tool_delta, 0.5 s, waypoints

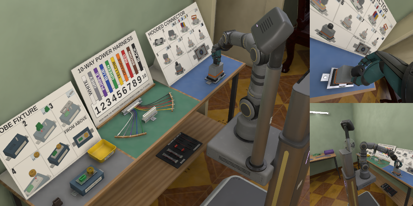R 285 1257 1844, 0 100 -2, -28 2 96, 38, tips 13 14 105, 18 65 106, 3 64 105. Base. Camera 1372, -1 64 77, 100 2 0

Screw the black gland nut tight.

R499501499499499386499t500500500i500500500m500500500 B500500500
